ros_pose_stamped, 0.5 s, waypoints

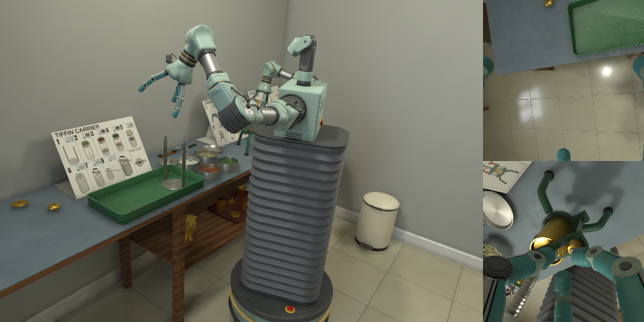R 344 -558 1026, 13 24 -96, -99 0 -13, 20, tips 0 -18 146, 15 9 146, -15 8 147. L 423 498 1262, 47 14 -87, 3 -99 -14, 142, tips 0 82 147, 71 -41 147, -71 -41 147. Base. Camera -180 1614 1564, 25 -89 -38, -95 -30 7
right_pose: {position: {x: 0.3438, y: -0.5580, z: 1.0257}, orientation: {x: -0.707, y: 0.694, z: 0.037, w: 0.130}}
right_gripper: {position: 0.0195}
right_thumb: {thumb_x: 0.0000, thumb_y: -0.0184, thumb_z: 0.1465}
right_index: {index_x: 0.0154, index_y: 0.0087, index_z: 0.1463}
right_middle: {middle_x: -0.0150, middle_y: 0.0085, middle_z: 0.1466}
left_pose: {position: {x: 0.4232, y: 0.4979, z: 1.2618}, orientation: {x: -0.968, y: 0.004, z: -0.242, w: 0.072}}
left_gripper: {position: 0.1421}
left_thumb: {thumb_x: 0.0000, thumb_y: 0.0820, thumb_z: 0.1466}
left_index: {index_x: 0.0711, index_y: -0.0410, index_z: 0.1465}
left_middle: {middle_x: -0.0711, middle_y: -0.0410, middle_z: 0.1465}
base: {forward: 0.0000, left: 0.0000, turn_left: 0.000}

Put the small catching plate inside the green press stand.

right_pose: {position: {x: 0.3447, y: -0.5587, z: 1.0002}, orientation: {x: -0.650, y: 0.747, z: 0.048, w: 0.129}}
right_gripper: {position: 0.0193}
right_thumb: {thumb_x: 0.0000, thumb_y: -0.0188, thumb_z: 0.1466}
right_index: {index_x: 0.0157, index_y: 0.0088, index_z: 0.1464}
right_middle: {middle_x: -0.0153, middle_y: 0.0087, middle_z: 0.1467}
left_pose: {position: {x: 0.4231, y: 0.4979, z: 1.2619}, orientation: {x: -0.968, y: 0.004, z: -0.242, w: 0.071}}
base: {forward: 0.0001, left: -0.0001, turn_left: 0.000}
